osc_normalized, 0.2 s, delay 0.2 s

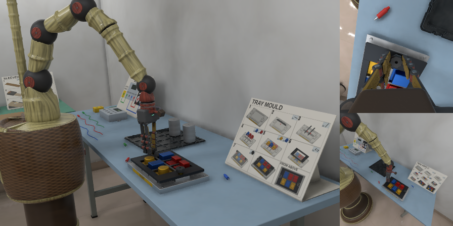R 445 -338 873, -1 -1 -100, 89 46 -1, 31. Base. Camera -11 -1777 1376, 35 91 -23, 92 -37 -7

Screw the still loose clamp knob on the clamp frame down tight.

[0.004, 0.001, 0.002, -0.003, -0.004, -0.247, 0.69, 0.000, 0.000, 0.000]
